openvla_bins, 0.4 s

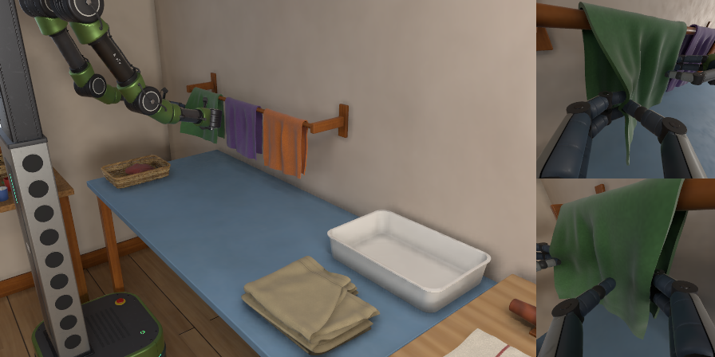R -259 -284 2162, 17 -16 97, 99 4 -16, 27, tips 0 -22 145, 12 21 146, -12 22 146. L -395 -325 2271, 97 23 7, -3 38 -92, 0, tips 0 5 141, 12 -6 144, -12 -6 144. Base. Camera 811, -3 -93 -38

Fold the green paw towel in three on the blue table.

129 129 125 128 128 128 27 128 132 128 128 124 128 128 124 128 128 128 128 128 128 128 0 128 128 128 128 128 128 128 128 128 128 128 128
